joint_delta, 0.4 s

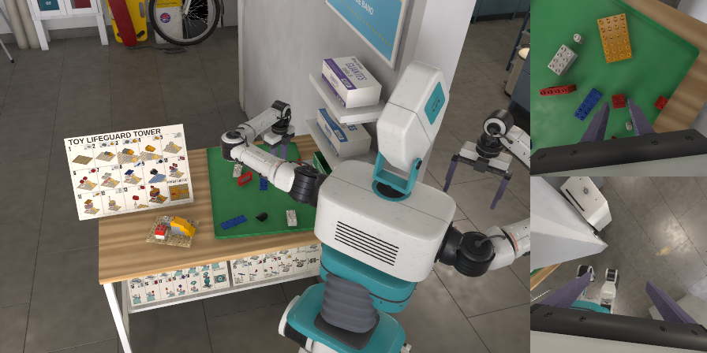R joints 107 42 -65 116 -61 115 -97, 330 -174 303, 0 0 -100, 0 -100 0, 128. L joints 63 81 -65 85 -94 88 81, 414 546 52, 0 0 -100, 98 -21 0, 43. Torso joints 263. Base. Camera -912 -221 1246, 65 41 -64, 54 -84 2

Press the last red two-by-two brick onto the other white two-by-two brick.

L485498493496499478496500 B500500500
